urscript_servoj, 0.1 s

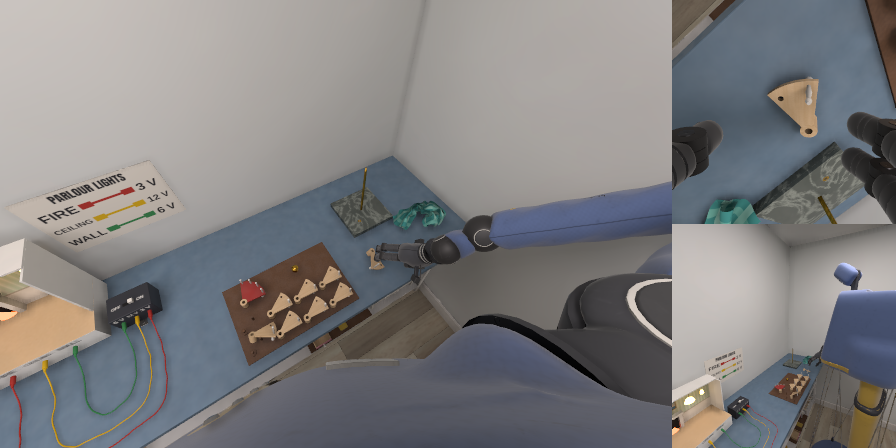R joints 61 76 -111 130 -16 -38 47, 497 -330 106, 42 22 -88, 35 86 38, 95, tips 0 -59 177, 15 58 178, -15 58 178. Torso joints 929. Base. Head -14 54. Camera 125 -28 935, 56 -14 -81, -25 -97 0
servoj([1.0633, 1.3215, -1.9456, 2.2709, -0.2866, -0.6671, 0.8240])
rq_move(95)
set_thumb([0.000, -0.059, 0.177])
set_index([0.015, 0.058, 0.178])
set_middle([-0.015, 0.058, 0.178])
set_torso([0.929])
set_base([0.000, 0.000, 0.0000])
set_head([-0.2510, 0.9482])

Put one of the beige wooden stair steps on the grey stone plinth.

servoj([1.1180, 1.2961, -1.9478, 2.2402, -0.3969, -0.6008, 1.2354])
rq_move(94)
set_thumb([0.000, -0.060, 0.177])
set_index([0.015, 0.059, 0.178])
set_middle([-0.015, 0.059, 0.179])
set_base([0.000, 0.000, 0.0005])
